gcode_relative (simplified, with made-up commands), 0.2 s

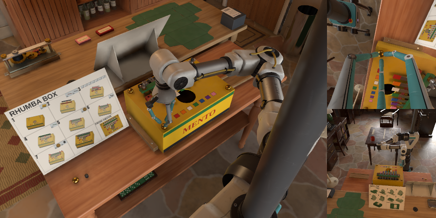R 465 -181 945, 0 0 -100, 94 -34 0, 16, tips 0 -15 199, 12 7 199, -13 7 199. Base. Camera -12 245 1759, 49 -44 -76, -66 -75 0

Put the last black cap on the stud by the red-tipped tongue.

G91 G1 X7.8 Y29.0 Z1.3 A0.0 B0.0 C0.0 S26.0
